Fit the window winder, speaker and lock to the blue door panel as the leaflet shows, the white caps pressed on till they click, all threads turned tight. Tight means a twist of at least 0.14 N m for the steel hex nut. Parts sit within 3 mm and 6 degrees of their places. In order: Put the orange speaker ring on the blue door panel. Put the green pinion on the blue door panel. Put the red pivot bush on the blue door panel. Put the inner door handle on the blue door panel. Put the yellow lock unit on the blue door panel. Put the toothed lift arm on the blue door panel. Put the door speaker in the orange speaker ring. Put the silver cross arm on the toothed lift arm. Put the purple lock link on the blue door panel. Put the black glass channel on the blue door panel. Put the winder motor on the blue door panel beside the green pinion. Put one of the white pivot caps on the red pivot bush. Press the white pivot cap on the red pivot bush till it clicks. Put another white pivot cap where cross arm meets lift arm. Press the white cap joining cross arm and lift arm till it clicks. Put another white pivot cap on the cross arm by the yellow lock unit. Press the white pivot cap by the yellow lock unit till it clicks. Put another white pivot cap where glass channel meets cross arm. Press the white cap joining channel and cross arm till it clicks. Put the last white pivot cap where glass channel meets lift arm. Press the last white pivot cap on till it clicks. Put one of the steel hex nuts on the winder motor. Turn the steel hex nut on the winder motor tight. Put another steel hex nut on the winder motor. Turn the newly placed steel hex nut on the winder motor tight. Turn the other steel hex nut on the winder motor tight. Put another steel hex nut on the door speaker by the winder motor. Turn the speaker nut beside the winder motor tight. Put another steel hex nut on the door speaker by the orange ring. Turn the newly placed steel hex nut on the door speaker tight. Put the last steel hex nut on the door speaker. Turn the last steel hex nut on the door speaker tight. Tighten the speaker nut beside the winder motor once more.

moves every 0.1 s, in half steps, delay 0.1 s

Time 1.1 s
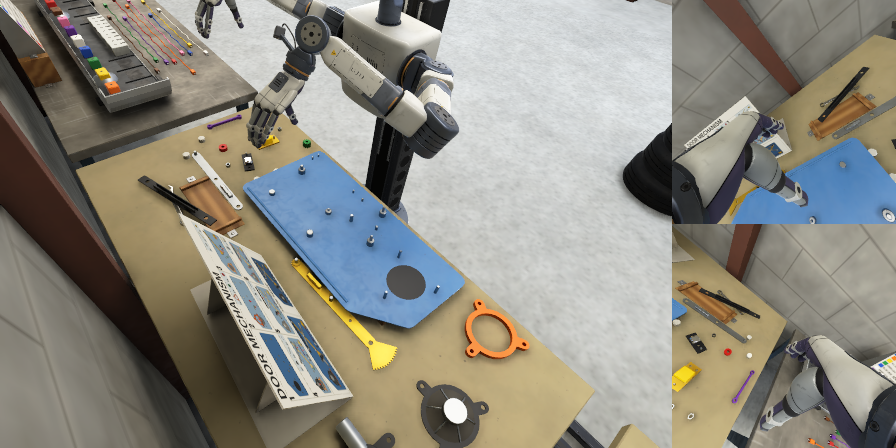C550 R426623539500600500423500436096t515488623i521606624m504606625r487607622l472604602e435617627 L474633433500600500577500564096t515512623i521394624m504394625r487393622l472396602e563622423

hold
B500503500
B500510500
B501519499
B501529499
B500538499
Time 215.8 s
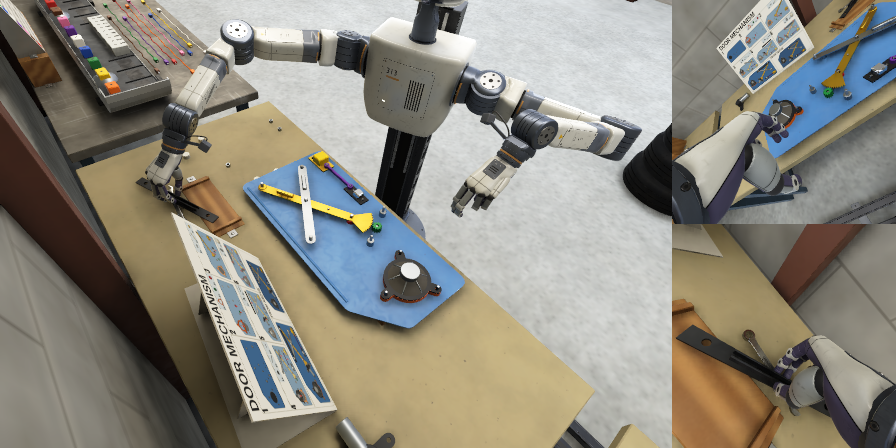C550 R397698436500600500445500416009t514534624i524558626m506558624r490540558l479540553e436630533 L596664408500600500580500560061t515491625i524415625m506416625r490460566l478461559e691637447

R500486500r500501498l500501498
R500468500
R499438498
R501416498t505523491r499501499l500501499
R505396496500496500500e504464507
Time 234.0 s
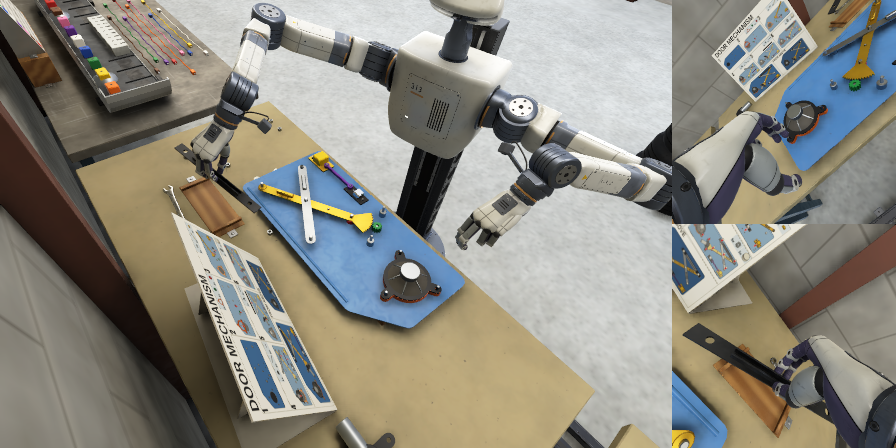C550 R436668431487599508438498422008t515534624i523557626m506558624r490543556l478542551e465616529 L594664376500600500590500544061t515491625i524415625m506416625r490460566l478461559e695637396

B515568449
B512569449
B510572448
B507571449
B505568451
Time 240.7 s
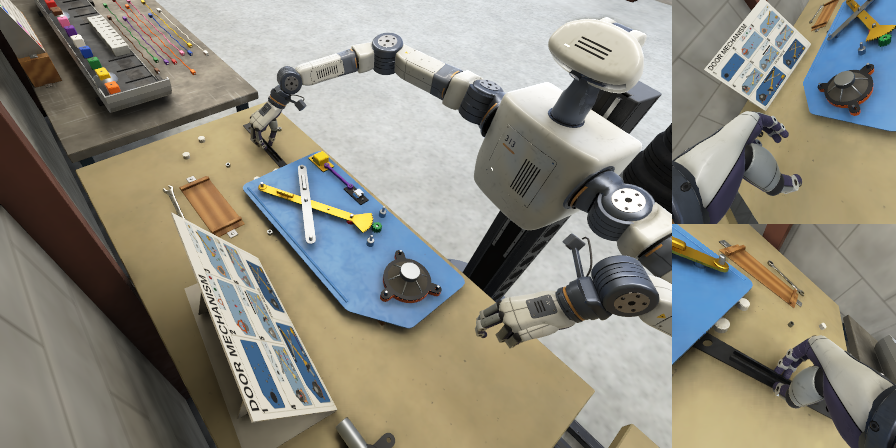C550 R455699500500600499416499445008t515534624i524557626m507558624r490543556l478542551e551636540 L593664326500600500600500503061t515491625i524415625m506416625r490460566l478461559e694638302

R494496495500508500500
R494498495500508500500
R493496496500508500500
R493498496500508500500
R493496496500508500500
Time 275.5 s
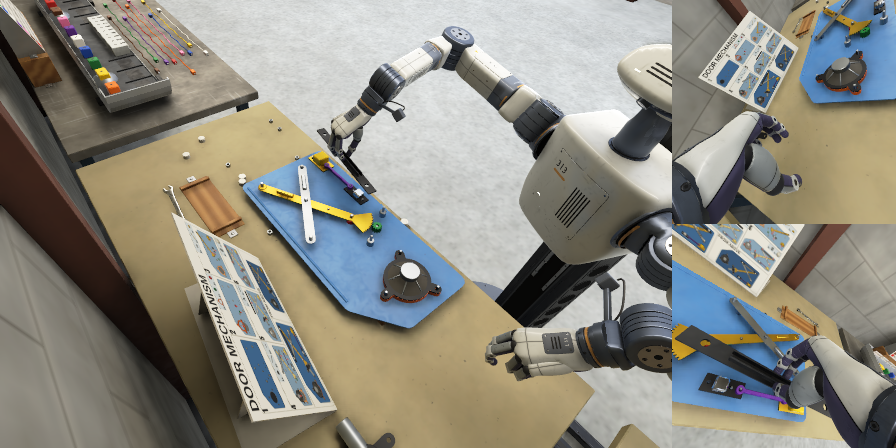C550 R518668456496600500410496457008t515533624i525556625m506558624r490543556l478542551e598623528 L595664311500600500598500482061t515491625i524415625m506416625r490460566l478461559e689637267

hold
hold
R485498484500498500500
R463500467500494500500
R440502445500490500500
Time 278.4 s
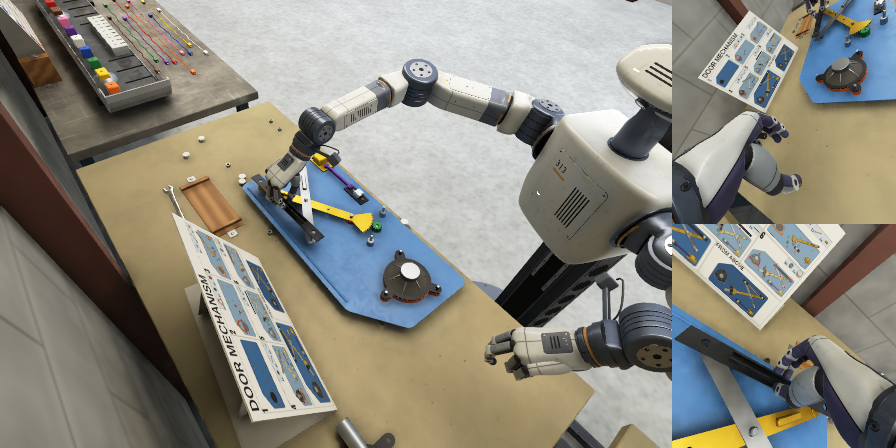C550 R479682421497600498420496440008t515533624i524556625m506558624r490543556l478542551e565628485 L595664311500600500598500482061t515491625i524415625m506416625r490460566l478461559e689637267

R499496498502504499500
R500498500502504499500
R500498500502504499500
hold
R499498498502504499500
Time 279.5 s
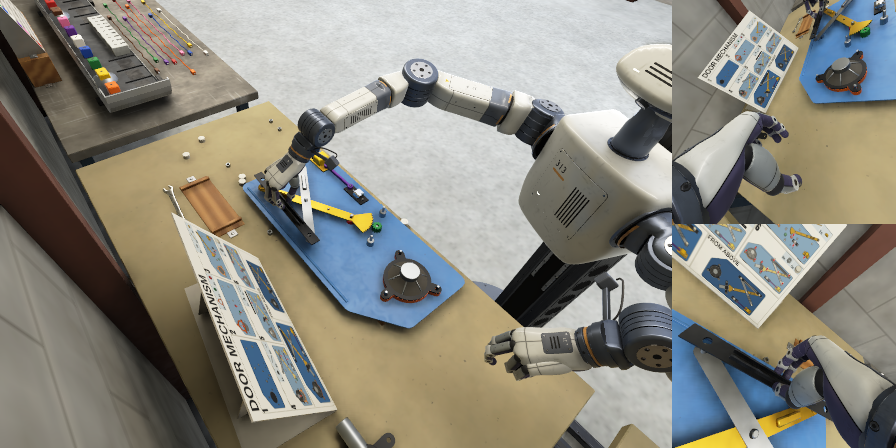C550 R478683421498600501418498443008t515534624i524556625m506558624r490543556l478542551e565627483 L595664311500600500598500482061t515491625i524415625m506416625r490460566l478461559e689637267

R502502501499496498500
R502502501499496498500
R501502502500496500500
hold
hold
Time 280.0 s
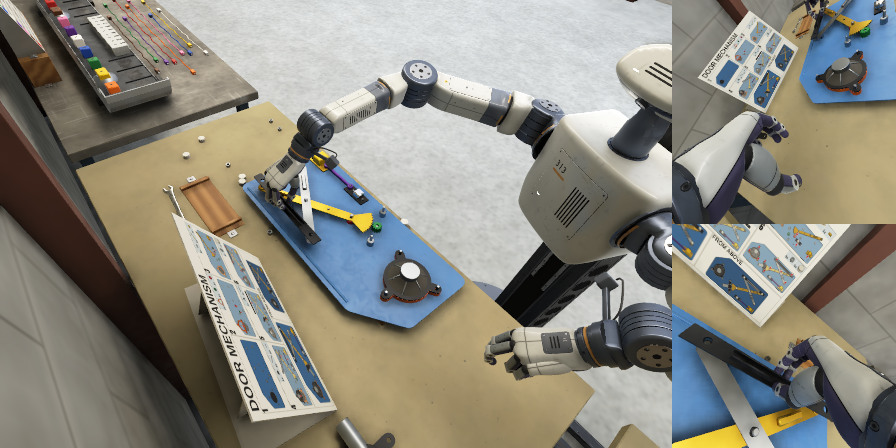C550 R479684421498600500419499441008t515534624i524556625m506558624r490543556l478542551e565628484 L595664311500600500598500482061t515491625i524415625m506416625r490460566l478461559e689637267

hold
R501500498
R501506498
R501508498
R499508498
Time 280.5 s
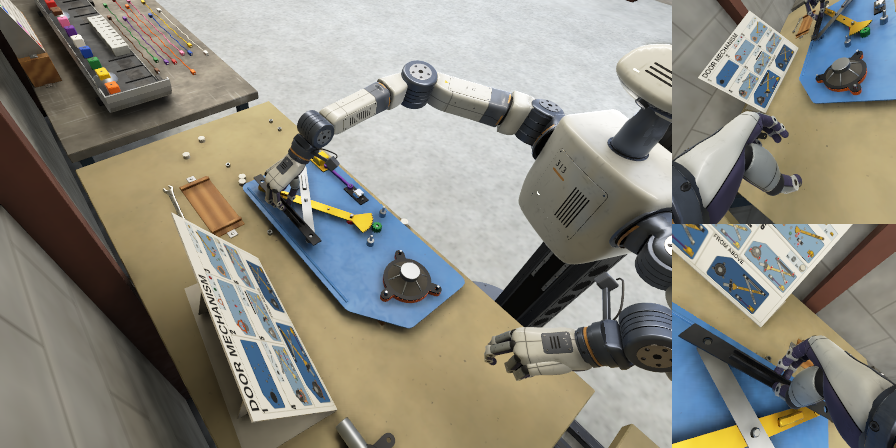C550 R479685421498600500419499441008t515534624i524556625m506558624r490543556l478542551e565629484 L595664311500600500598500482061t515491625i524415625m506416625r490460566l478461559e689637267

hold
hold
R502498499
Rt503524491
hold
R500502500
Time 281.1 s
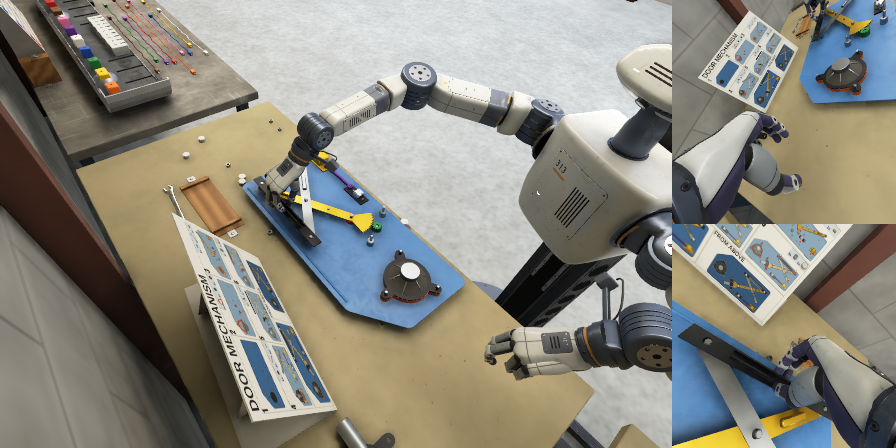C550 R479686421498600500419499441008t515534624i524556625m506558624r490543556l478542551e565629483 L595664311500600500598500482061t515491625i524415625m506416625r490460566l478461559e689637267

R500510500
R500512500e499502498
Re499498498
R500498500498498501500
hold
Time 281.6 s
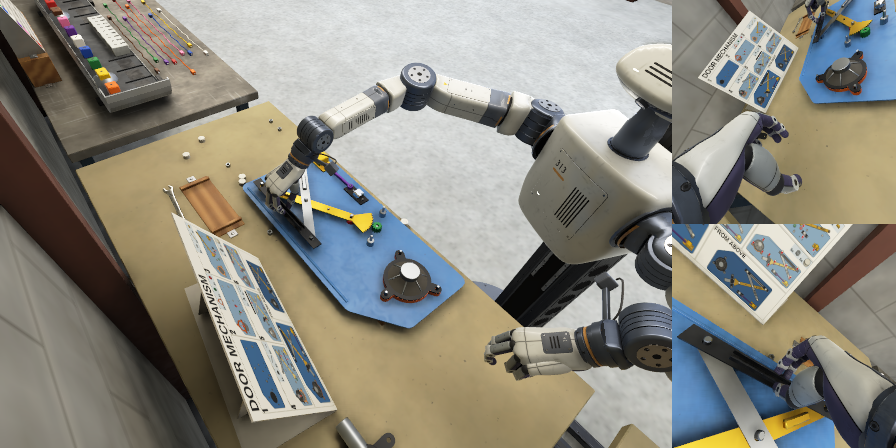C550 R478688420498600500420498440008t515533624i524556625m506558624r490543556l478542551e565630483 L595664311500600500598500482061t515491625i524415625m506416625r490460566l478461559e689637267

R502498501
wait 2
R500498500t503519494i497489496m500494497
Rt501506498i499496499m500498499
Rt500499500i500501500m500501500
Rt500497500i501503500m500503500
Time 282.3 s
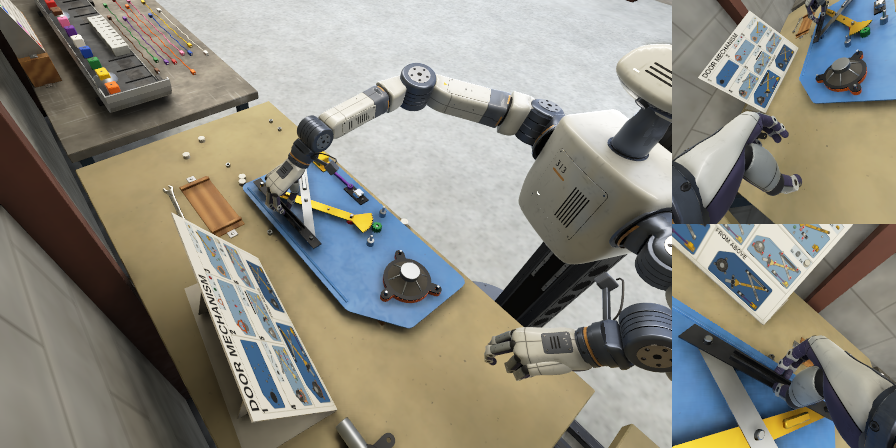C550 R478688421498600500420498440011t515532624i523558626m506559625r490543556l478542551e565630483 L595664311500600500598500482061t515491625i524415625m506416625r490460566l478461559e689637267

Rt500495500i500505500m500505500
R502500499t500493499i500510499m500509500r500499502l500499504
Rt500495500i500508500m500506501r500498506l500499503
Rt500498500i500505500r500499504l501498506
Rr500499503l500500503
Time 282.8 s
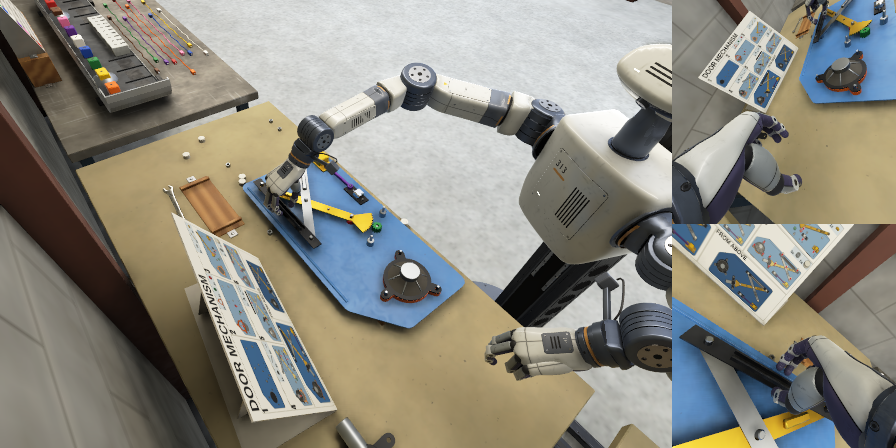C550 R479688420498600500420498440027t514526624i524567625m506567625r490541561l478540555e565630484 L595664311500600500598500482061t515491625i524415625m506416625r490460566l478461559e689637267

Rr500500502l500500503
Rl500500502
Rr500500502
R500498500r500500502
R500482500r500500502l501500501
R500462500r500500502
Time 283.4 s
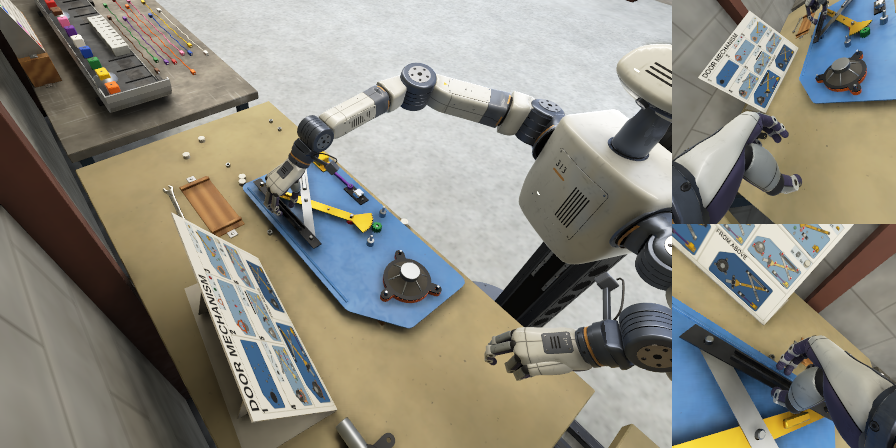C550 R479686421498600500420498440026t514526624i524567625m506567625r490541564l479540558e565630484 L595664311500600500598500482061t515491625i524415625m506416625r490460566l478461559e689637267

R500438500l500500501
R500428500l500499501e503464497
R500432500r500499501
R500450500
R500472500
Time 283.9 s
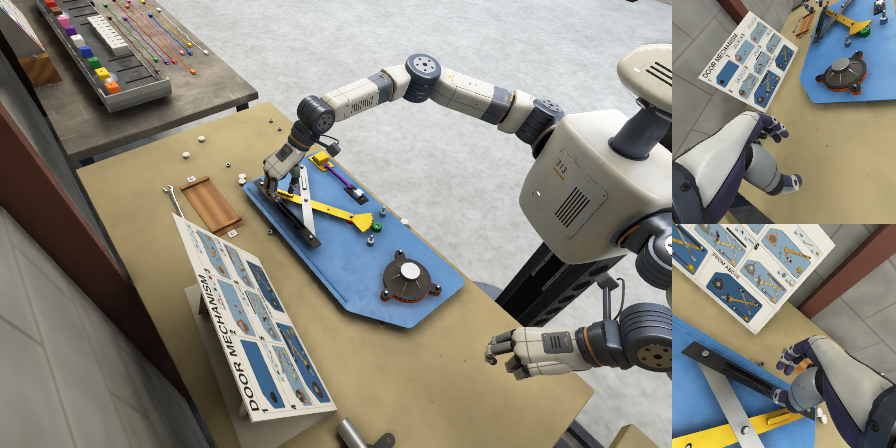C550 R479672421498600500420498440026t514526624i524567625m506567625r490540566l478539560e565623483 L595664311500600500598500482061t515491625i524415625m506416625r490460566l478461559e689637267

hold
hold
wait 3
R498502501
hold
hold
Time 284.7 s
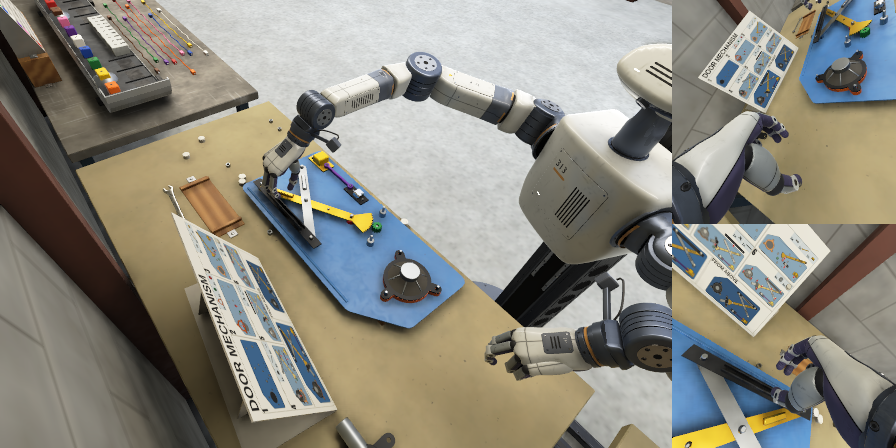C550 R478671421498600500420498440026t514526624i524567625m506567625r490540566l479539560e565623483 L595664311500600500598500482061t515491625i524415625m506416625r490460566l478461559e689637267

hold
R521498508 L481504491500492500500t500495500i500505500m500505500
R544496520 L457508482500484500500
R573492534501500498500 L426512468500474500500i500505500m500505500
R595490544e547474594 L404514460500468500500t500498500i500501500m500501500
R612488552501498496500e561476605 L386518453498460501500t500490499i500505500m500505499r500500499l500500499
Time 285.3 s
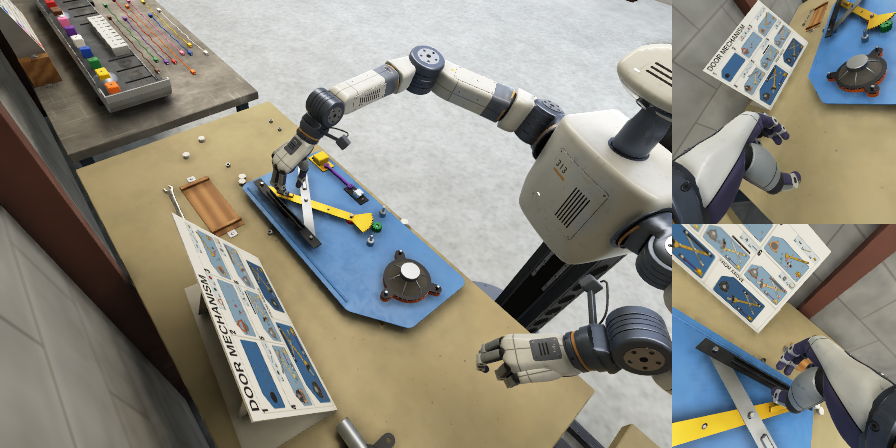C550 R489670425498600500420499440026t514526624i524567625m506567625r490540566l479539560e572619497 L585665306500600501600500494051t515486625i524420625m506421625r490460566l478461559e676642266

R619488554e567490605 L380520449498458501500t500497500i500502500m500502500r500500501l501500500
R626486556499496498500e572500601 L375520446498456501500t500491499i500506499m500505499r500500498l501500499
R624488557499496498500e576508594 L376520448498456501500t500504500i500499500m500498500r500500501l500500501
R626486556e581516588 L373520447498454501500i500498500
R624486557501498496500e586522583 L376520448498454501500m500497501
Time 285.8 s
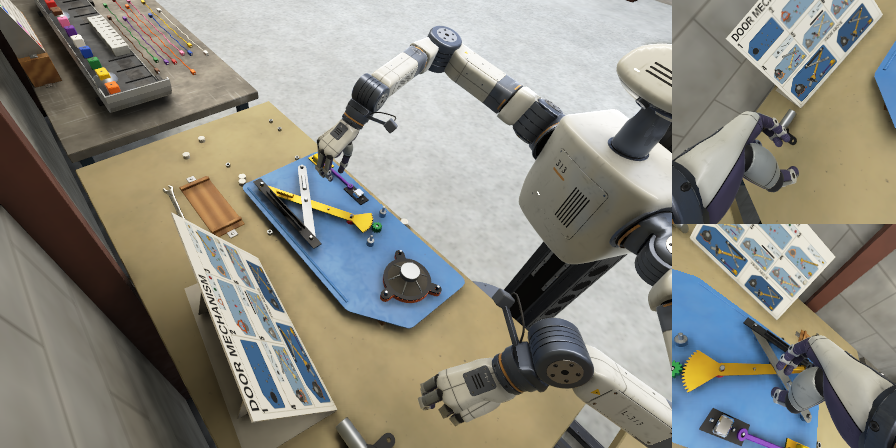C550 R521667440499600500421499438026t514526624i524567625m506567625r490540566l479539560e590619521 L552671292500600501594499533044t515482624i524423625m506423625r490460566l479461559e648650271

R626486556 L377520447498456501500
R624488557501496498500 L387522451496460501500
R614488551 L411526462496468501500
R602488546 L439530472499478502500
R577492535499498498500 L466536483499486502500e476506518
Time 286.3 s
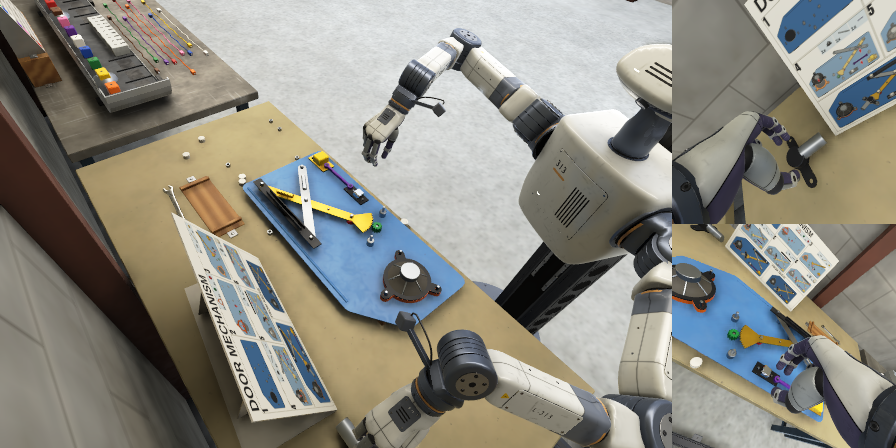C550 R550664452500600500422500437026t514526624i524567625m506567625r490540566l479539560e611630537 L528677282501600501580499560048t515485624i524422625m506421625r490460566l478461560e627651282

R555494523 L480542489e490510509
R527496513 L490548495498496501500e499514504
L495554497
L498552499
L500542500
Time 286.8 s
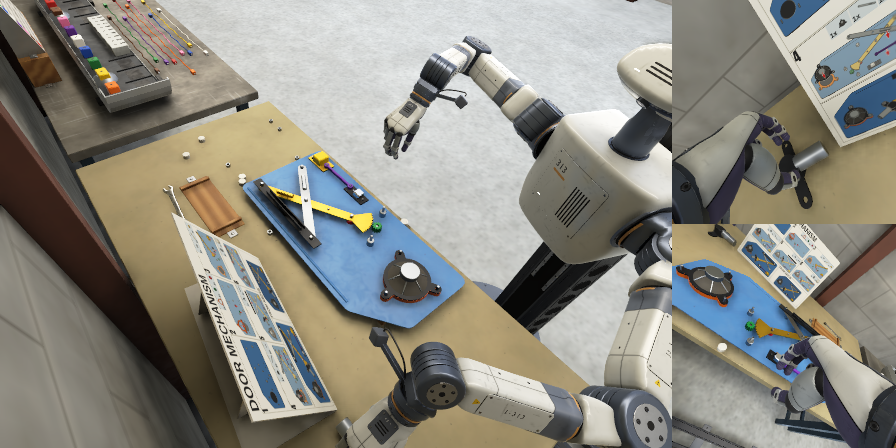C550 R557663456500600500423500437026t514526624i524567625m506567625r490540566l479539560e618634540 L525687281500600500578500563048t515485624i524422625m506421625r490460566l478461560e626655284

L502526499
hold
L500500500
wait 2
L499510502
L497520503
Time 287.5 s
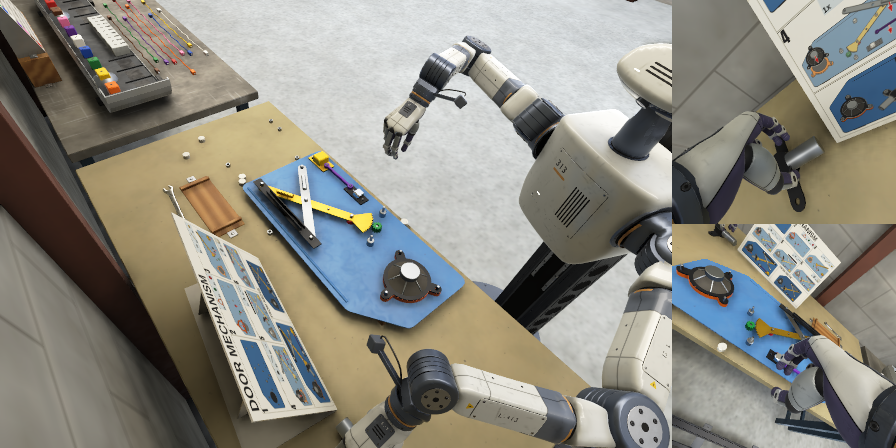C550 R557663456500600500423500436026t514526624i524567625m506567625r490540566l479539560e617634540 L525692281500600500578500563048t515485624i524422625m506421625r490460566l478461560e626657284

L499526502
L498524501
L500524500
L500522500
L502516499
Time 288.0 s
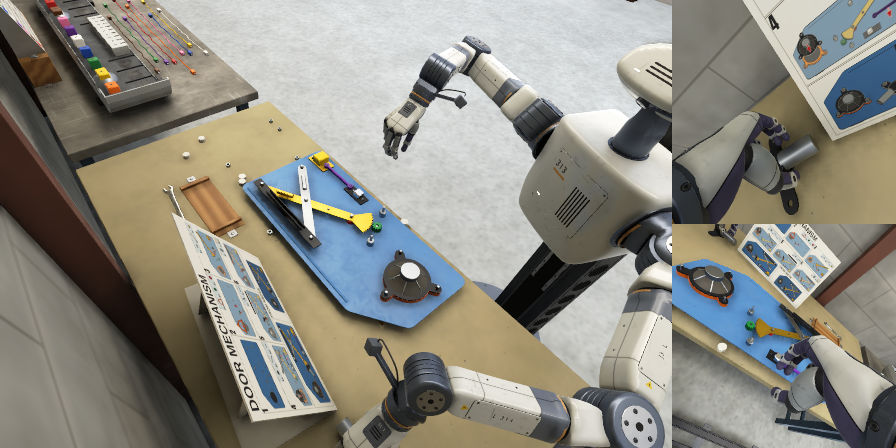C550 R557663456500600500423500436026t514526624i524567625m506567625r490540566l479539560e617634540 L525698281500600500578500563048t515485624i524422625m506421625r490460566l478461560e627659285

hold
hold
hold
Lt500494500i500505500m500505500
hold
Li500505500m500505500
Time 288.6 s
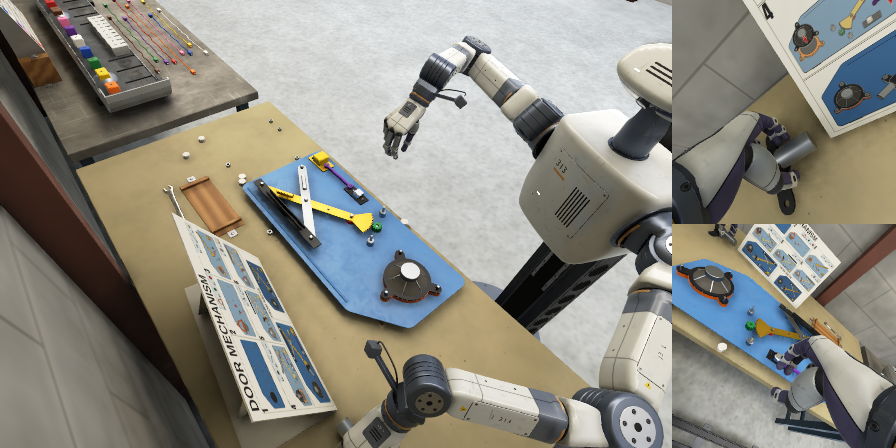C550 R557663456500600500423500436026t514526624i524567625m506567625r490540566l479539560e617634540 L525699281500600500578500563043t515482624i524424625m506424626r490460566l478461560e627660285

Lt500496500i500505500m500505500
Lt500497500i500505500m500505500
Lt500497500i500505500m500505500
Lt500497500i500505500m500505500
Lt500496500i500501500m500503500
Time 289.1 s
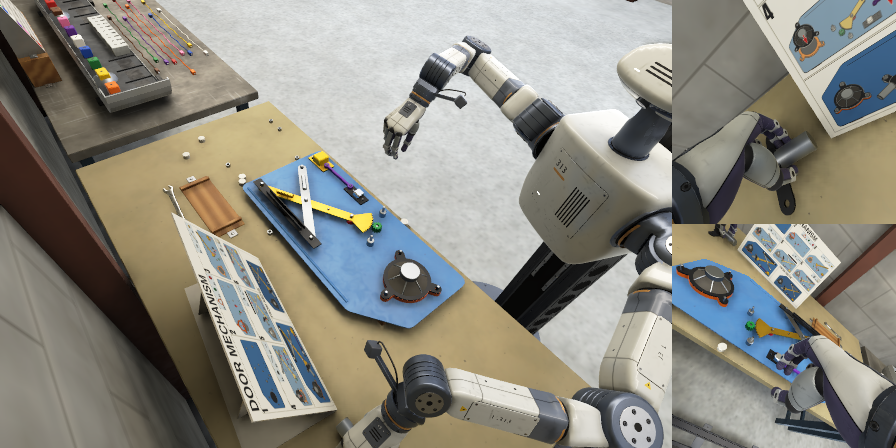C550 R557663456500600500423500436026t514526624i524567625m506567625r490540566l479539560e617634540 L525699281500600500578500563029t515476624i524432626m506432626r490460566l478461560e627660285

Lt500501500i500501500m500501500
Lt501489498i499505499m500505498r500500499l501500499
Lt502478493i499512496m500511495r500500497l501500497
Lt503469489i498515495m500515493
Lr500500497
Li498515495m499515494r500500497l500500498
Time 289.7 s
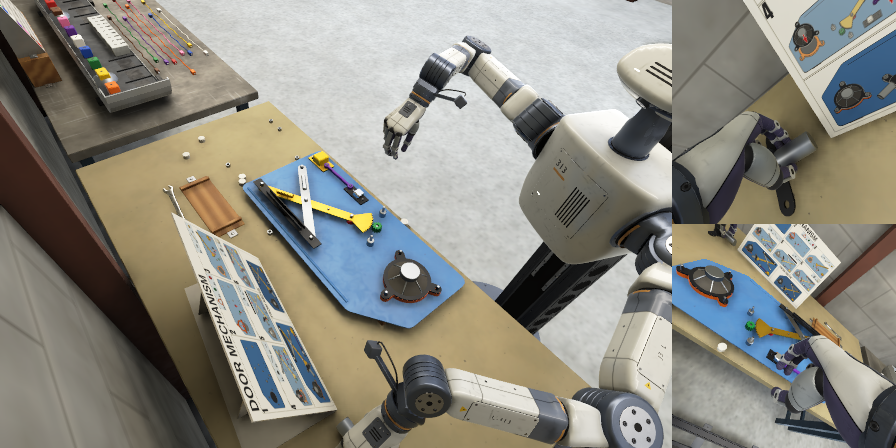C550 R557663456500600500423500436026t514526624i524567625m506567625r490540566l479539560e617634540 L525699281500600500578500563025t515474624i524434625m507433625r490460563l479461557e627660285

Ll501500498
Lr500500497l501499498
Lr500500497l500499498
hold
Lr500499497l500500498
hold
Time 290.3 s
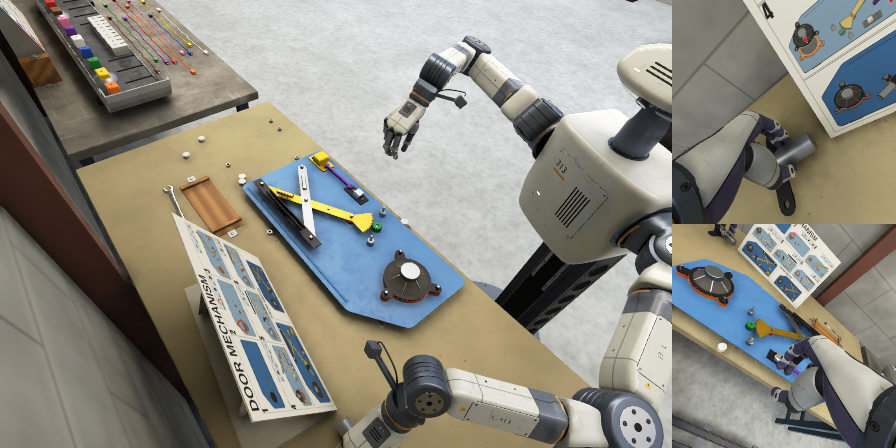C550 R557663456500600500423500436026t514526624i524567625m506567625r490540566l479539560e617634540 L525699281500600500578500563025t515474624i524434625m506433625r491459557l479460553e627660285

Ll500499498
L500496500
L500484500t503471489r499499499
L500466500
L500440500
L501418502500502500500r500499499l500499499
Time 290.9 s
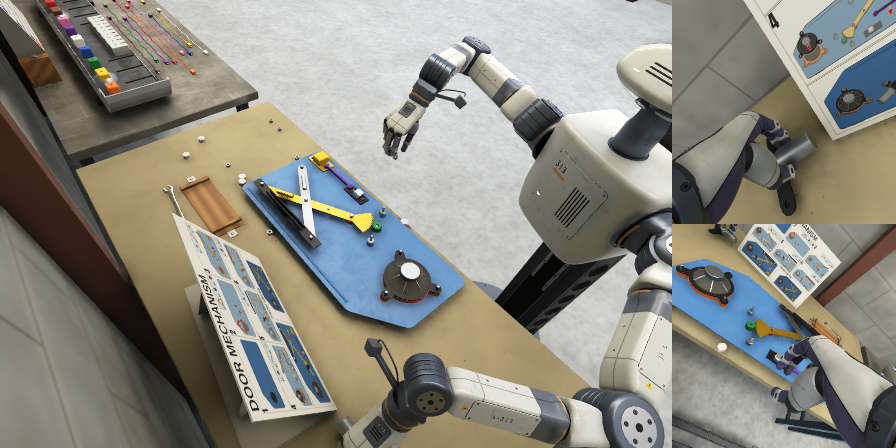C550 R557663456500600500423500436026t514526624i524567625m506567625r490540566l479539560e617634540 L525694281500600500578500563025t515474624i524434625m506433625r490458557l478459552e626658284

L501398504500504500500e490454495
L502396512500506500500e491454497
L506412527500516500500e496462495
L510438545500526500500
L513466563500538500500
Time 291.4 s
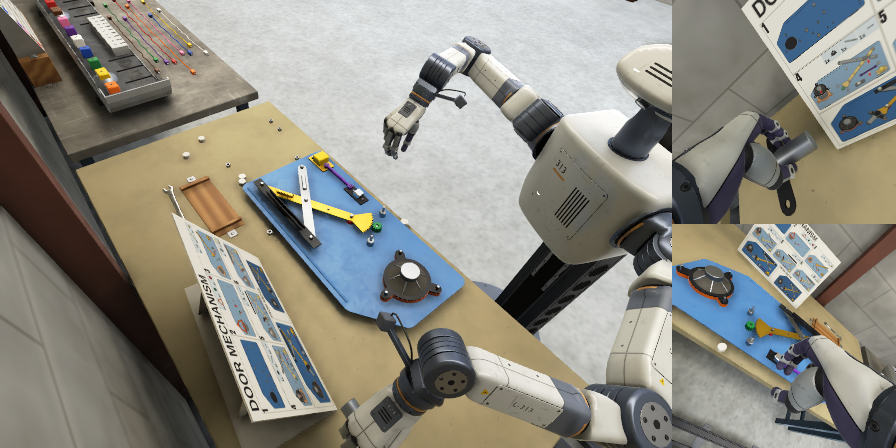C550 R557663456500600500423500436026t514526624i524567625m506567625r490540566l479539560e617634540 L526673286500600500584500554025t515474624i524434625m506433625r490457556l478458551e625649283

L516486579500546500500
L517496585500550500500
L518498587500550500500
L518498587500550500500
L518498588500550500500
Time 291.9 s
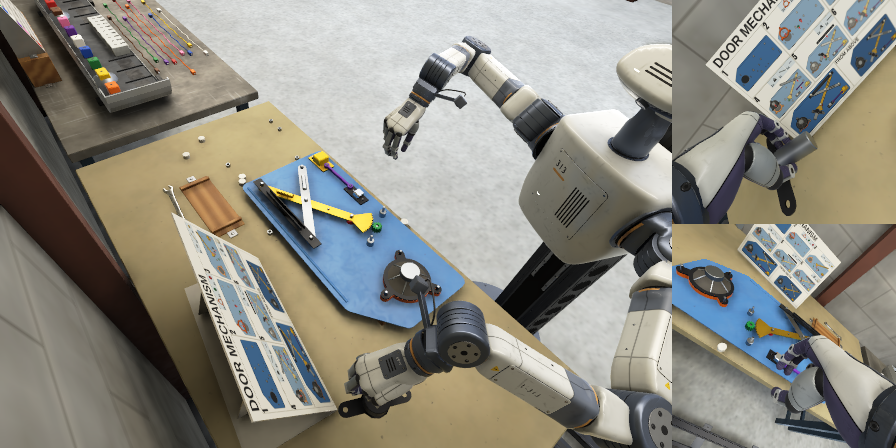C550 R557663456500600500423500436026t514526624i524567625m506567625r490540566l479539560e617634540 L530671306500600500599500517025t515474624i524434625m506433625r490457556l478458551e627651282

L518496588500552500500
L516496587500552500500e495500504
L516498587500552500500
L518498587500550500500
L518498587502550499500
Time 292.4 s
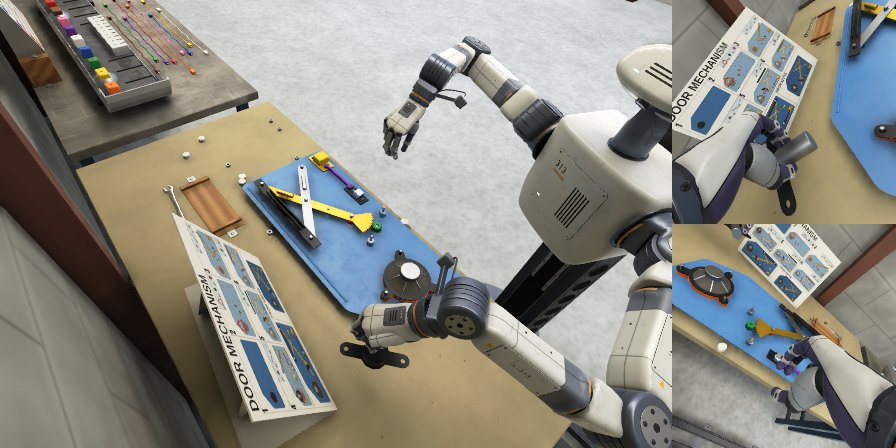C550 R557663456500600500423500436026t514526624i524567625m506567625r490540566l479539560e617634540 L535671330499600499595500469025t515474624i524434625m506433625r490457556l478458551e625652284

L518498587502550499500
L518496587500550500500
L518496587500550500500
L517498585500550500500
L515498585500550500500
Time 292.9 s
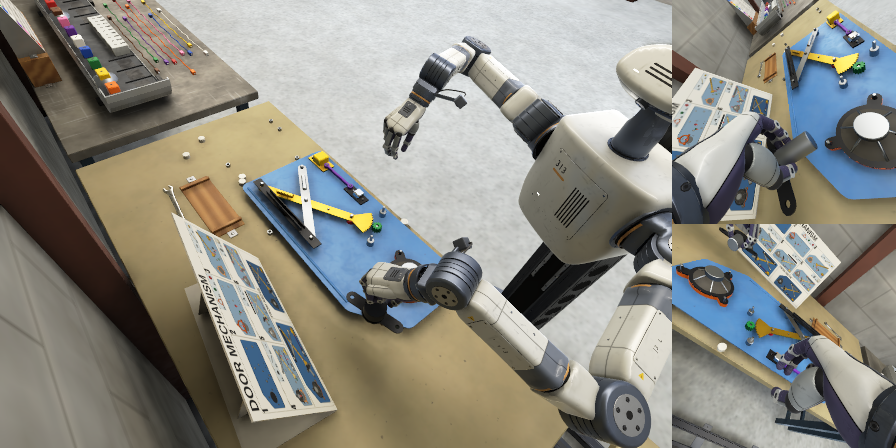C550 R557663456500600500423500436026t514526624i524567625m506567625r490540566l479539560e617634540 L539671349499600500576500435025t515474624i524434625m506433625r490457556l478458551e618654290

L516498587500552500500
L518496587500552500500
L518498587500550500500
L518498587500550500500
L517498585500550500500
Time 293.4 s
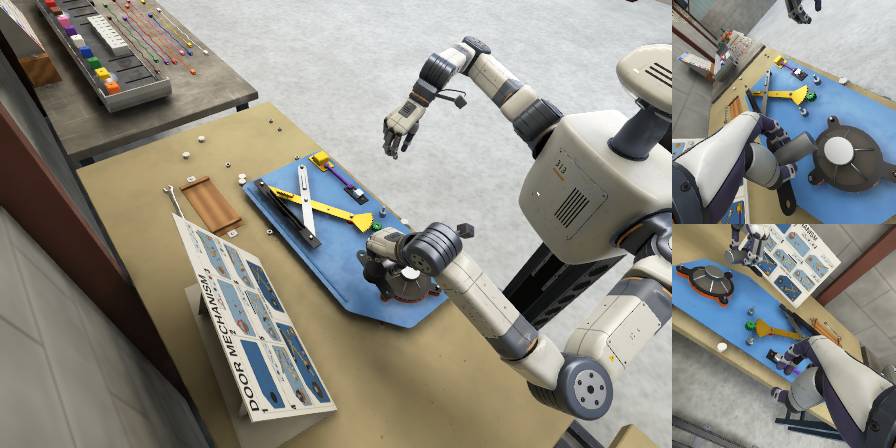C550 R557663456500600500423500436026t514526624i524567625m506567625r490540566l479539560e617634540 L543671372499600500537500407025t515474624i524434625m506433625r490457556l478458551e609656301

L518496587500550500500e460492556
L518496587500550500500e462490560
L518496587500550500500e461490566
L518498587500550500500e463492572
L515498585500550500500
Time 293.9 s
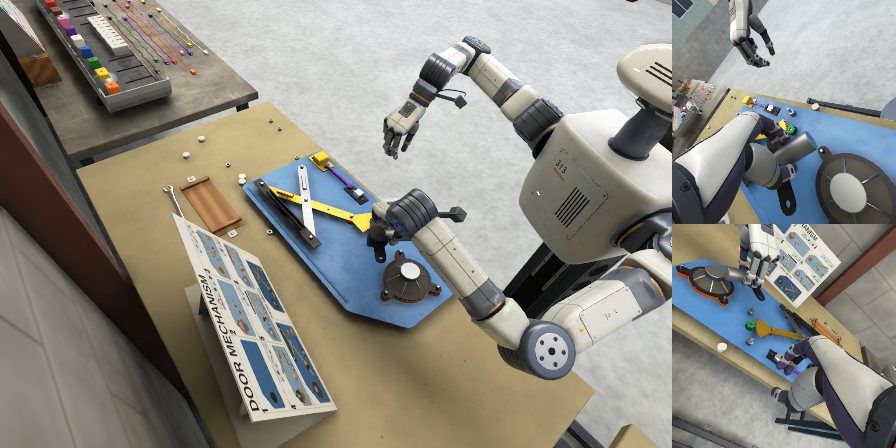C550 R557663456500600500423500436026t514526624i524567625m506567625r490540566l479539560e617634540 L547671394499600500495500400025t515474624i524434625m506433625r490457556l478458551e599654317

L515498585500548500500
L516500579500546500500
L514508560500536500500
L510516539500524500500
L503528518
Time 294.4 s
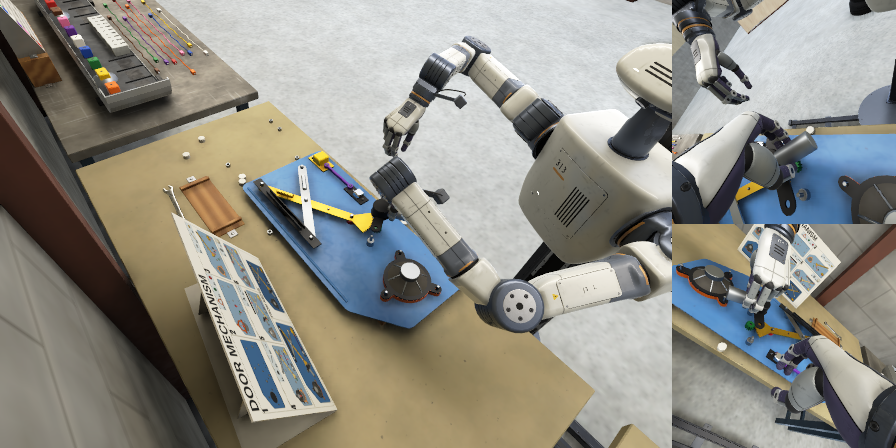C550 R557663456500600500423500436026t514526624i524567625m506567625r490540566l479539560e617634540 L550673409500600500464500407025t515474624i524434625m506433625r490457556l478458551e593652334

L502536506502504501500
L501540502
L502536501
L501522502500500500500
hold
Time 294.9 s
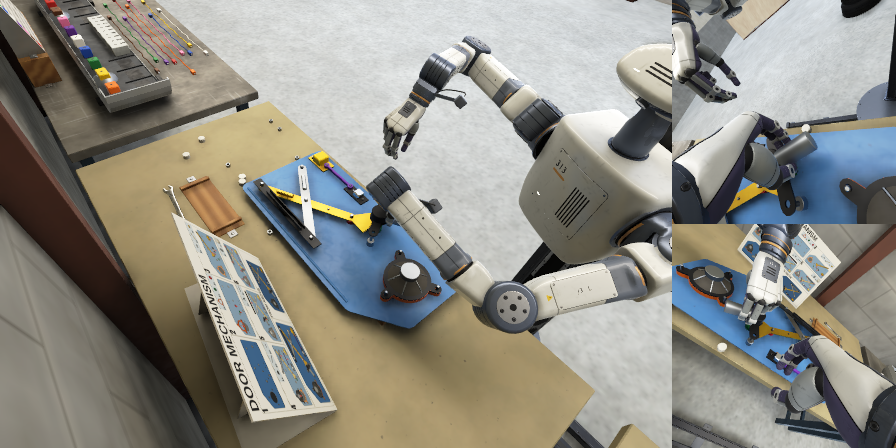C550 R557663456500600500423500436026t514526624i524567625m506567625r490540566l479539560e617634540 L550682410500600501463500407025t515474624i524434625m506433625r490457556l478458551e594657334

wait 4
L502496499
hold
hold
hold
L498502499499500502500
L498506499500500506500
L498504499
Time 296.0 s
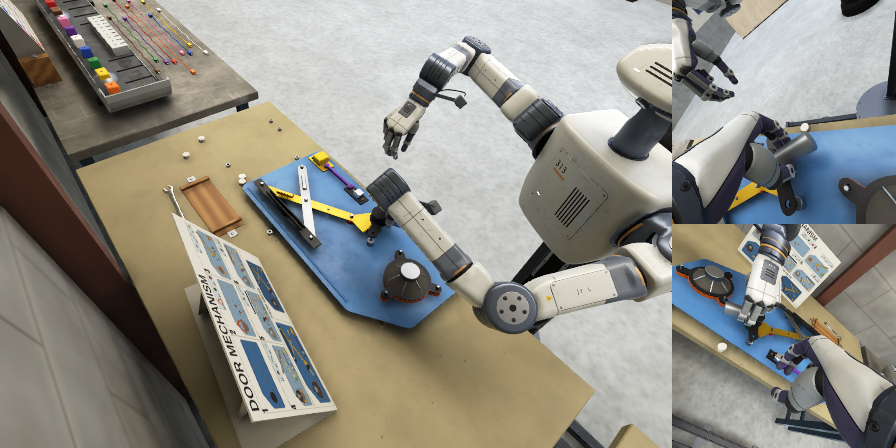C550 R557663456500600500423500436026t514526624i524567625m506567625r490540566l479539560e617634540 L550682409498600500463499407025t515474624i524434625m506433625r490457556l478458551e594657334

hold
L500498500
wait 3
L500502500
L500506500
L502508499
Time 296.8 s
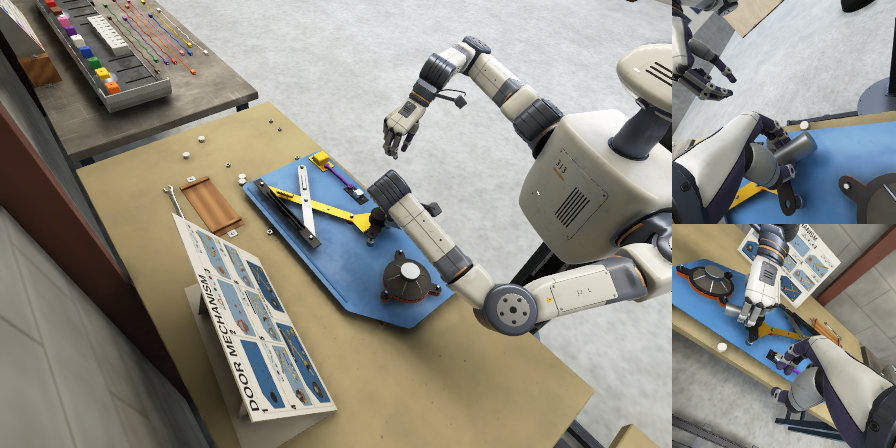C550 R557663456500600500423500436026t514526624i524567625m506567625r490540566l479539560e617634540 L550684409497600501463499407025t515474624i524434625m506433625r490457556l478458551e594658334

L502508499498498501500
L502512499
L500516500
L500518500
L500514500
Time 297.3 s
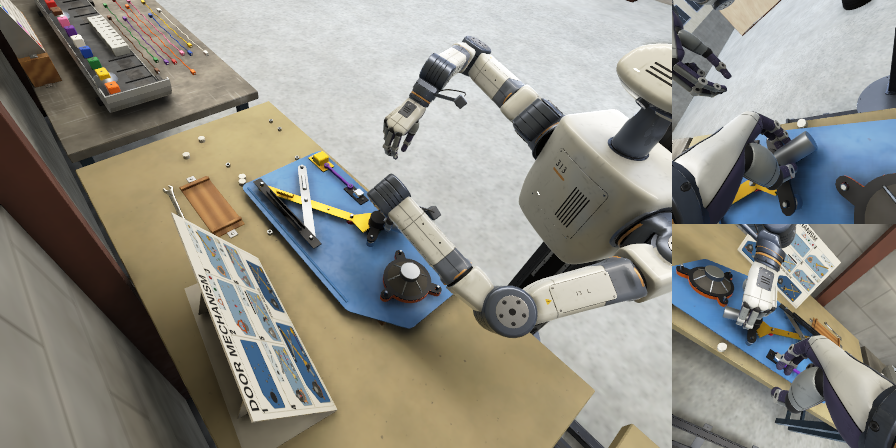C550 R557663456500600500423500436026t514526624i524567625m506567625r490540566l479539560e617634540 L550687409497600500464499407025t515474624i524434625m506433625r490457556l478458551e595660333

L500508500
hold
hold
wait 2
L500500500
Le501496496
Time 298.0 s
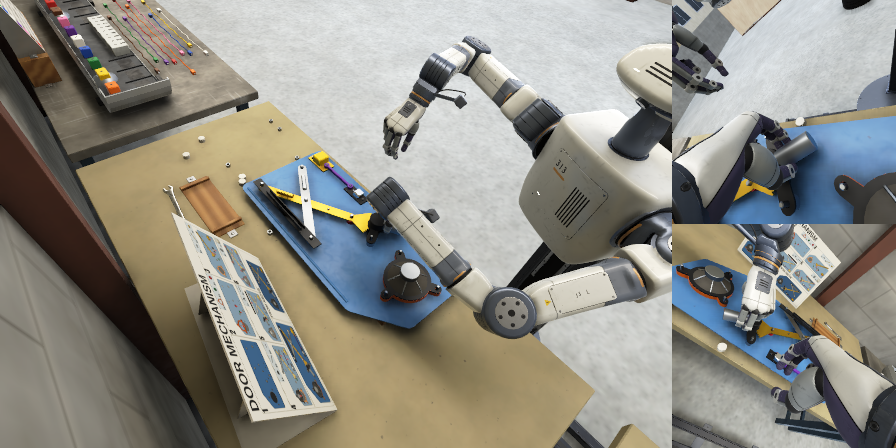C550 R557663456500600500423500436026t514526624i524567625m506567625r490540566l479539560e617634540 L550688409497600500464499407025t515474624i524434625m506433625r490457556l478458551e595661333

hold
L500500500
hold
hold
L500502500t501484496i499508498m499507498
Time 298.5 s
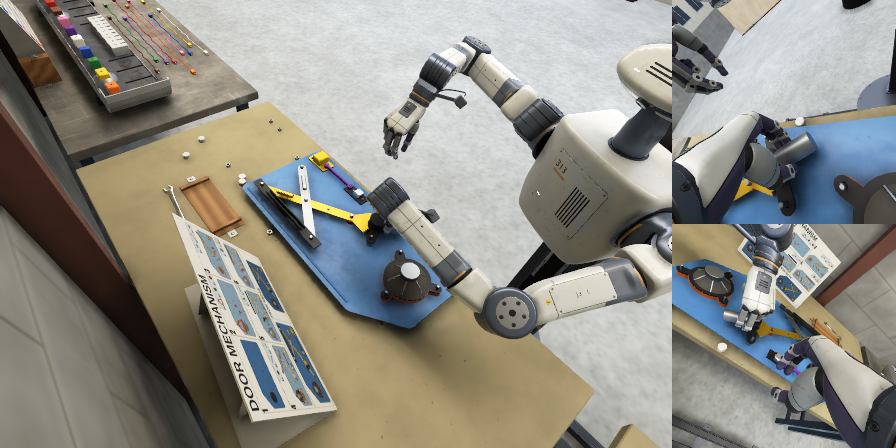C550 R557663456500600500423500436026t514526624i524567625m506567625r490540566l479539560e617634540 L550689409497600500464499407025t516474624i524434625m506434625r490457556l478458551e595660333

Lt500499500i500501500m500501500
Lt500502500i500498500m500498500
Lt500504500i500496500m500496500
Lt500509500i500489500m500490500r500501502l500501501
Lt500509500i500490500m500489500r500502506l501503503
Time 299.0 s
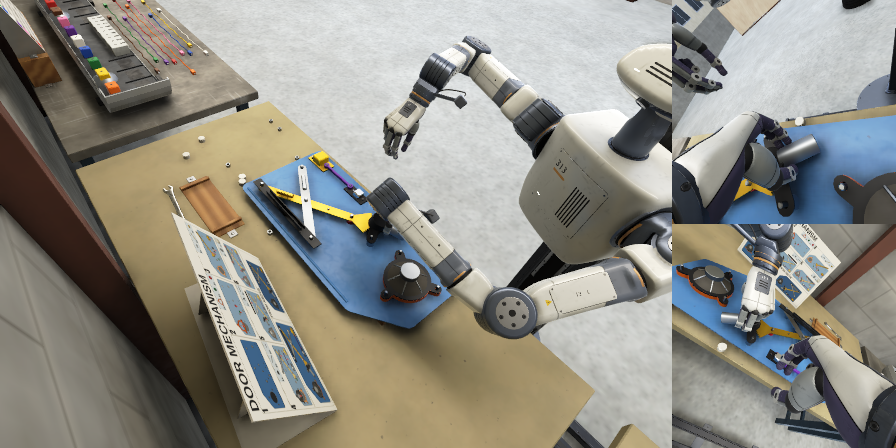C550 R557663456500600500423500436026t514526624i524567625m506567625r490540566l479539560e617634540 L550689409497600500464499407040t515481624i524426625m506426625r490458557l478458551e595660333

Lt500506500i500494500m500493500r500501505l501502506
Lt500501500m500498500r500501503l500501504
Lm500501500r500500502l500500502
Lr500500502l500500502
Lr500500502
Lr500500502
Lr500500502l500500502
